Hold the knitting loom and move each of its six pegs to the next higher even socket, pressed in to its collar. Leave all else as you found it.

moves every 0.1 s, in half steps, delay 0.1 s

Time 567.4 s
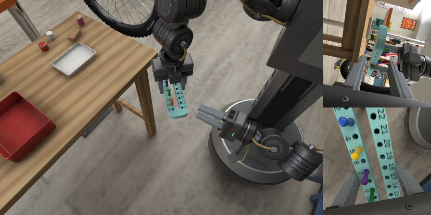C560 R503638346499600499598501520059e497528394 L522637325412500548500400500038e641656274

L453498526
L436498537
L436498537498498500490
L449498529
L469498518
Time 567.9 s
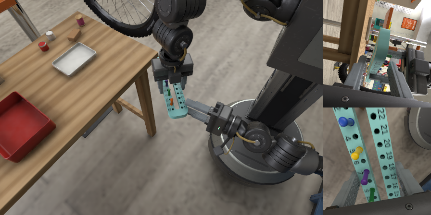C560 R503638346499600499598501520059e497528394 L511637331412500548500400500038e631653280

L486500507500500500500
hold
hold
L502500500500500500472
hold
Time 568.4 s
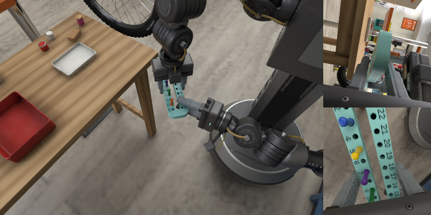C560 R503638346499600499598501520059e497528394 L507636333412500548500400501028e627651282

hold
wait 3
R500500502502502500513
hold
hold
hold
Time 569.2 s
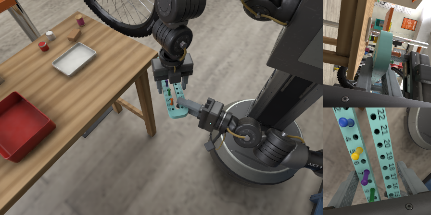C560 R503638346500600500598500519072e497528394 L507637333412501548500400501016e627651282

R500480500e503500516
R500442500e514490539
R499434478498498500476e517482519
R493460440e498496466
R494496416500500500460e480516427
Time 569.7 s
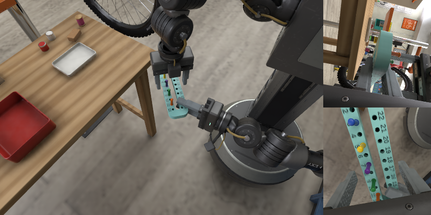C560 R503629345500600499598501519072e499526399 L507636333412501548500400501016e627651282

R498518418502500498460e474530425
R503518446500500498465e483522447
R505508476e493510474
hold
hold
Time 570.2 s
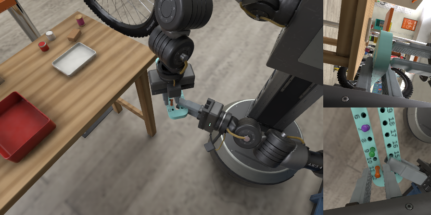C560 R502631330500600500598500520020e496530384 L507637333412501548500400501016e627651282

hold
R500500500500500500480
hold
hold
R500500500
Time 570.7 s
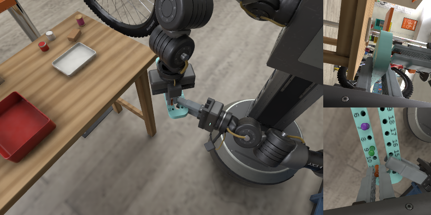C560 R502631330500600500598500520008e496530384 L507637333412501548500400501016e627651282

R500498500
R502492500500500502500e500500504
R502482502500500504500e500500506
R504476500500500504500e500498508
R502474500e503496510
R502474500500500502500e505494510
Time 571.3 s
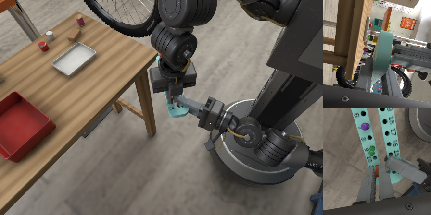C560 R503629330499600500598502520007e496530385 L507635333412499548501400501016e627651282

R502476500
R504486492500500498500
R503494484500500496500
R503502478500500496500
R503508478500500496500
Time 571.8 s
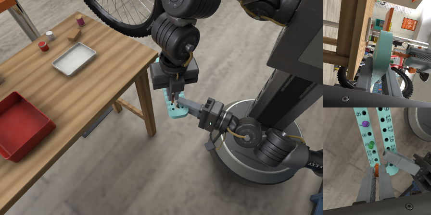C560 R503624328499600499598501520007e497529386 L507637333412501548500400501016e627651282

R501506486
hold
hold
R502500500
hold
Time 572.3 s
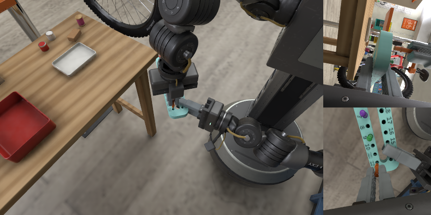C560 R503625325501600499598500520007e496530383 L507637333412501548500400501016e627651282

R502504500
R502510500
R500512500
R500510500
R500510500
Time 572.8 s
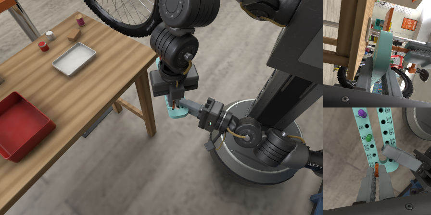C560 R504627325501600499598500520007e496530382 L507637333412501548500400501016e627651282

R502514500500500498500
R500518500502500496500
R500522500504500492500
R500524500504500492500
R500522500502500492500
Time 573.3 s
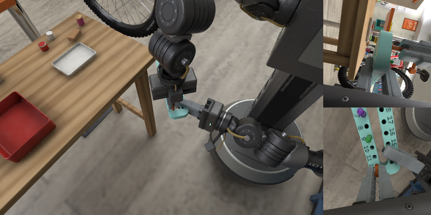C560 R504630325503600500598497520007e495532381 L507637333412501548499400501016e627651282

R500518500
R500514502
hold
hold
R502510502
R502512502500500498500
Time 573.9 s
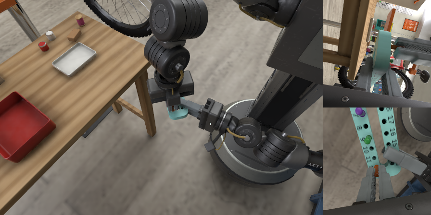C560 R503632325507600501598493519007e493534380 L507637333412502548498400500016e627651282

R502514502502500498500
R502514502504500498500
R502514502
R502514502500500498500
hold
